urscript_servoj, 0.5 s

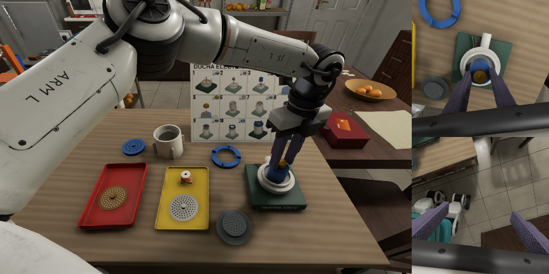R joints 8 137 24 105 -35 101 -152, 301 -322 403, 0 0 -100, 0 -100 0, 128. L joints 110 0 -122 60 -56 75 97, 546 12 124, 0 0 -100, 73 -68 0, 38. Torso joints 372. Base. Head 27 41. Camera 145 38 510, 67 34 -66, 45 -89 0
servoj([0.1311, 2.3870, 0.4122, 1.8318, -0.6194, 1.7637, -2.6550]) # right
rq_move(0) # right
servoj([1.9172, 0.0020, -2.1316, 1.0544, -0.9707, 1.3017, 1.6864]) # left
rq_move(180) # left
set_torso([0.372])
set_base([0.000, 0.000, 0.0000])
set_head([0.4700, 0.7143])

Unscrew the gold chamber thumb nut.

servoj([1.8448, 0.0365, -1.9885, 1.0532, -1.1244, 1.3762, 0.5824]) # left
